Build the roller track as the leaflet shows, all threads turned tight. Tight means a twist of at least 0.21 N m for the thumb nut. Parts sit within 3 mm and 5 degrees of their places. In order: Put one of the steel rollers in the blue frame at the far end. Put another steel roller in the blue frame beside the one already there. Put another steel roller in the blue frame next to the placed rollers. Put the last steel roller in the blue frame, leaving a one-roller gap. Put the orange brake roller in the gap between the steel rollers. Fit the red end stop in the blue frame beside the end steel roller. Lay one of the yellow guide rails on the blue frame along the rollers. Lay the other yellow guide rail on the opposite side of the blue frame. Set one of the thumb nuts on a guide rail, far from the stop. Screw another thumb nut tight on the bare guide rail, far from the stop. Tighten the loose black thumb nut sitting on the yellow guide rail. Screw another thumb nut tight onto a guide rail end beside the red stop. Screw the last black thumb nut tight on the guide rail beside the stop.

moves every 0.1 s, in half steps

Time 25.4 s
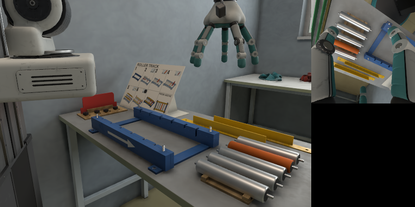C514 R547510411500600500474500597158t500410647i585472647m553573647r447573647l415472647e463393390

R499498497
Ri502499499l498499499
Ri510497495l490497495
R497498498i519494489l481494489
Ri518494489l482494489
Ri516495489l484495489
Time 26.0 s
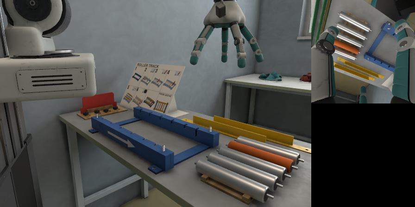C514 R547510411500600500474500597158t500410647i600467639m553573647r447573647l400467639e463393390

Ri512496490l488496490
hold
hold
Rt500496498i501500499m499499500r501499500l499500499
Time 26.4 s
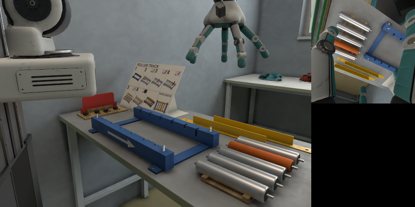C514 R547510411500600500474500597158t500410647i612464629m553573647r447573647l388464629e463393390

Rt500502499i487504510m497496501r503496501l513504510
Rt500507502i488504510m491487504r509487504l512504510
Rt500524507i487504509m491487504r509487504l513504509
Rt500524507i487504508m491487504r509487504l513504508
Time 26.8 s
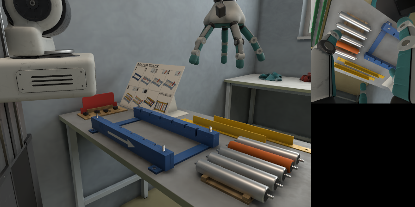C514 R547510411500600500474500597131t500428652i598468640m544560651r456560651l402468640e463393390

Rt500524505i487504507m491487503r509487503l513504507
Rt500525502i489504506m492489501r508489501l511504506
Rt500525500i492503504l508503504
Rt500524499m496495500r504495500
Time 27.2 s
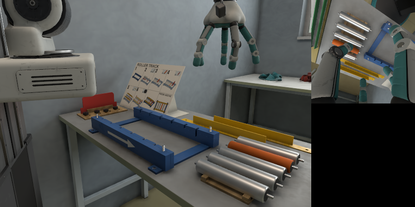C514 R547510411500600500474500597097t500454653i587472645m536550652r464550652l413472645e463393390

Rt500519497m496495499r504495499
Rt500513497
Rt500509497m497496499r503496499
Rt500507496m497496499r503496499
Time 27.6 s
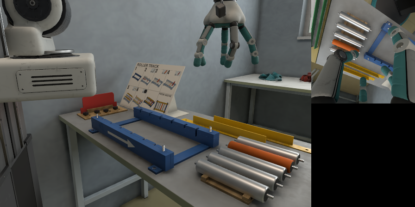C514 R547510411500600500474500597076t500472649i586472646m532544651r468544651l414472646e463393390

Rt500506496m497496498r503496498
hold
R498498496m498497498r502497498
R496496495m497496498r503496498
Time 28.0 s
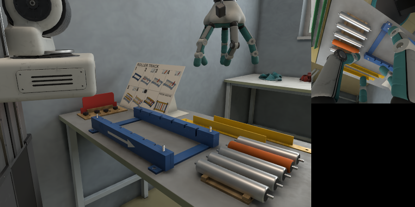C514 R547510410500600500474500597066t500476646i586472646m529540649r471540649l414472646e463393390

Rm497496498r503496498
hold
hold
R499500497
R499510497e500510500
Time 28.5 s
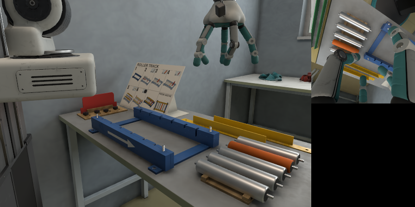C514 R546510410500600500474500597061t500476646i586472646m527537647r473537647l414472646e462393390

R499526497e500526500
R497540498e500540500
R497548498e502544501
R498548499e504544500
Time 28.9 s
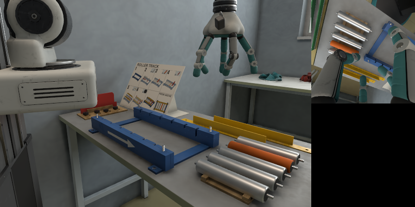C514 R546518410500600500474500597061t500476646i586472646m527537647r473537647l414472646e463401390

R499542497e502542501
R499530497e494540498
Re492524497
R497500498
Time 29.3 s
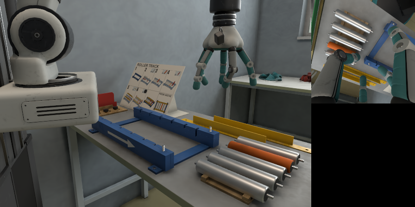C514 R547525410500600500474500597061t500476646i586472646m527537647r473537647l414472646e462408390

hold
hold
hold
R499512490503508499500
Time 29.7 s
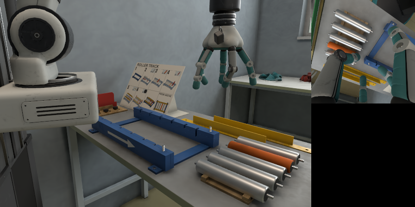C514 R546525410500600500474500597061t500476646i586472646m527537647r473537647l414472646e462408390

R498526480504518500500
R496544469506530502500
R497560460507538500500
R498574451510548499500
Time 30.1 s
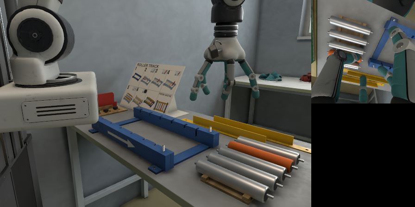C514 R546534405500600504494496600061t500476646i586472646m527537647r473537647l414472646e467409389

R497582446510554499500
R496586443510556499500
R495584445509556496500
R495584445510556495500
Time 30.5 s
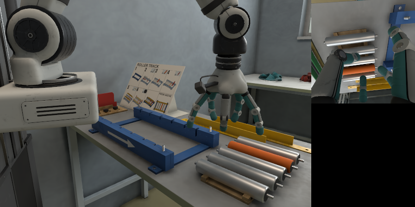C514 R546552394504599511535488593061t500476646i586472646m527537647r473537647l414472646e477413385

R494584446509554494500
R496576450507548493500
R495564459506542494500
R496546469503532495500
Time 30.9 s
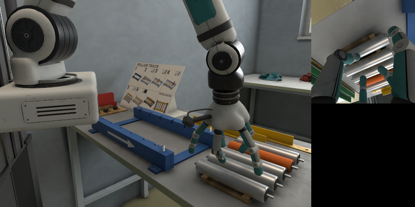C514 R546569384512598515565481574061t500476646i586472646m527537647r473537647l414472646e487419379

R496530481502520497500
R496514491501510498500
hold
hold
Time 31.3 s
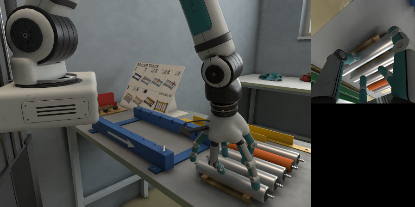C514 R545573381515598514572479567061t500476646i586472646m527537647r473537647l414472646e489421378

hold
hold
hold
R500498500
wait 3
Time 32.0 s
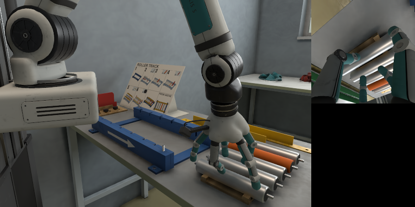C514 R545573381515598514571480567061t500476646i586472646m527537647r473537647l414472646e489421378

R499508502
R501518503501500498500
R503524502
R503522502
